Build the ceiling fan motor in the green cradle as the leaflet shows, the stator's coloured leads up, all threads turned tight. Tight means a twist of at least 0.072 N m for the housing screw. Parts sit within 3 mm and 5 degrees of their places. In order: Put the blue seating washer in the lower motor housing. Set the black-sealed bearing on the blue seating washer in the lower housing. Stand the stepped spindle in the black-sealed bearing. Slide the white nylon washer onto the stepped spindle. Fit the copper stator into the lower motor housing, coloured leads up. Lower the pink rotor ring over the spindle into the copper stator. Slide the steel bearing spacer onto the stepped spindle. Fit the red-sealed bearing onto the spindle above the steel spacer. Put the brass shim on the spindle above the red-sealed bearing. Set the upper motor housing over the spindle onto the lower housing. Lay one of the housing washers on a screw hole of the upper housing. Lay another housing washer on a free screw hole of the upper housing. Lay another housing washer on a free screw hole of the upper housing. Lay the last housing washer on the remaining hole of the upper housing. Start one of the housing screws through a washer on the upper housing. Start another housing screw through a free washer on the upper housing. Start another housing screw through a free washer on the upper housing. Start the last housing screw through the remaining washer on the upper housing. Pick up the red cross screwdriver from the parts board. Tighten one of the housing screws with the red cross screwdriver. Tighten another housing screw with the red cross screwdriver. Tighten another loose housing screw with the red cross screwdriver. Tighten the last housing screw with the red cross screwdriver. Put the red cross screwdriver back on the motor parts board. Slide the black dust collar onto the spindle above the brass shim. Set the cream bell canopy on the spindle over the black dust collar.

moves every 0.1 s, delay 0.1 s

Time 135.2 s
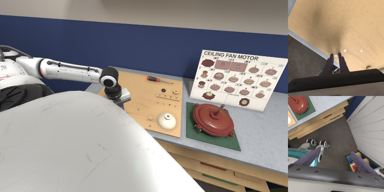C545 R599529191500600500565500424128e563486130 L466630332500600500587501549020e396541321 E549546

hold
hold
L500502500500500500494
hold
hold
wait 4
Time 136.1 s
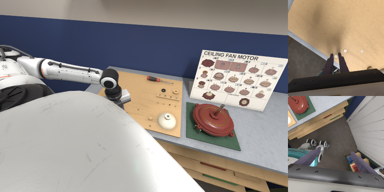C545 R599529191500600500565500424128e563486131 L467630332500600500587500549018e395541321 E549546

L499502500500500500495
hold
L499502500500500500497
hold
hold
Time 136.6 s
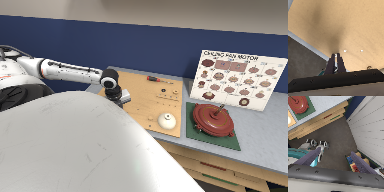C545 R599529191500600500565500424128e563486131 L467630332500600500587500549009e395541321 E549546

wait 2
L502493501
L508484502
L523479504
L536478506
L544478508
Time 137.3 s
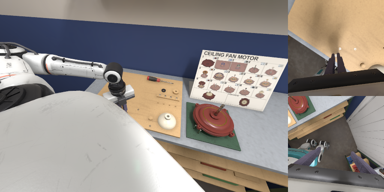C545 R599529191500600500565500424128e563486131 L476622334500600500587500549009e402540329 E549546

L547478509
L548481508
L548484508e550485526
L550487509e551483522
L551491510
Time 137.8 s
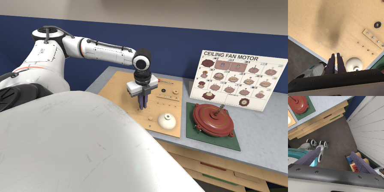C545 R599529191500600500565500424128e563486130 L503612339500600500587500549009e429533345 E549546

L551495509
L551497509
L551499509
L551501509e551495501
L552501510
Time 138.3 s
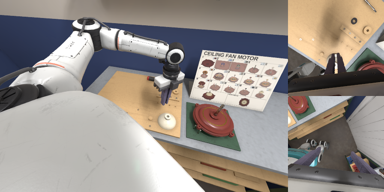C545 R599529191500600500565500424128e563486130 L532611344499600499587501549009e459530350 E549546

L552501510
L551503510
L551504510
L551505510
L549505510
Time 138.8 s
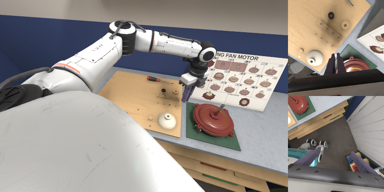C545 R599529191500600500565500424128e563486130 L561612349499600499587501549009e487533343 E549546

L541504509
L531503507
L516502505
L505501503
L500500502
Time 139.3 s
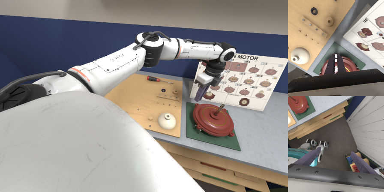C545 R599529191500600500565500424128e563486130 L575613352500600499587500549009e502537335 E549546

hold
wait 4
L500500500
hold
hold
L503504495e504497497
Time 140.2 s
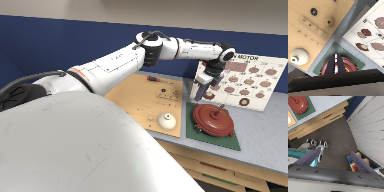C545 R599529191500600500565500424128e563486130 L574613352500600500587500549009e502537335 E549546

L506507490e507501496
L505510492e505505495
L502513496
L501510498
L500507499
